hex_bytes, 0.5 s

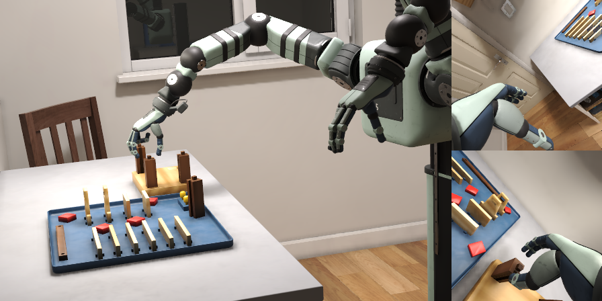R -236 429 1943, -1 100 -2, -99 -1 -16, 44, tips 12 11 104, 20 67 105, 5 68 105, -8 34 55. L 211 287 1282, 0 100 0, 91 0 41, 81, tips 13 10 103, 18 -89 104, 3 -89 105, -11 -90 102. Base. Camera 554, -1 22 98, 100 7 0

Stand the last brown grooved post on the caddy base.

C176556637F97EBD1D7478008008008008008008008008008008008007F87FE804800800800000800800800800800800800800800800800800800800800
